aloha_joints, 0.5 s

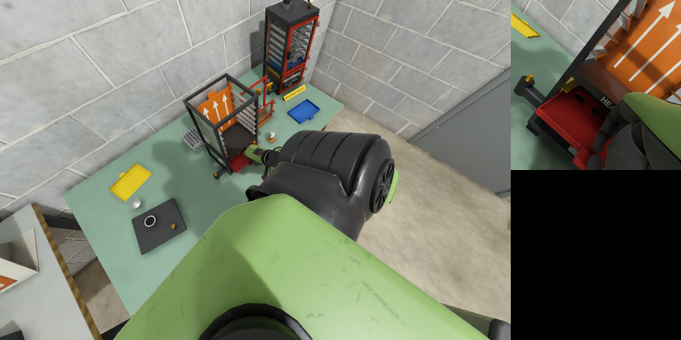R joints -35 37 109 -25 33, 343 -335 825, 23 -8 -97, 97 1 23, 0, tips 18 34 106, 19 55 108, 7 43 74, -10 40 66. Torso joints 805. Base. Head -52 65. Camera 88 -48 1538, 26 -33 -91, -78 -62 0
[-0.607, 0.640, 1.902, -0.435, 0.581, 0.00, 0.018, 0.034, 0.106, 0.019, 0.055, 0.108, 0.007, 0.043, 0.074, -0.010, 0.040, 0.066, 0.805, 0.000, 0.000, 0.000, -0.900, 1.134]

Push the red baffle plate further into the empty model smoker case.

[-0.709, 0.722, 1.763, 0.044, 0.673, 0.00, 0.018, 0.041, 0.107, 0.019, 0.051, 0.107, 0.007, 0.043, 0.074, -0.010, 0.041, 0.066, 0.805, 0.000, 0.000, 0.000, -0.900, 1.134]
